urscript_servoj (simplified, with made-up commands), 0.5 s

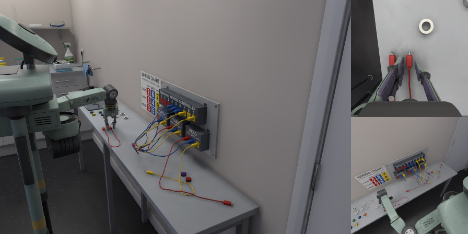R joints -103 94 85 90 100 92 103, 518 534 23, -1 26 -97, 100 1 0, 28. Torso joints 597. Base. Camera 212 -1123 678, 39 86 -34, 91 -41 1
servoj([-1.8039, 1.6464, 1.4809, 1.5746, 1.7506, 1.6050, 1.7953])
rq_move(196)
set_torso([0.597])
set_base([0.000, 0.000, 0.0000])

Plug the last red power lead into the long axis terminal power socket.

servoj([-1.8034, 1.6439, 1.4842, 1.5738, 1.7521, 1.6020, 1.7957])
rq_move(255)
set_base([0.000, 0.000, -0.0001])
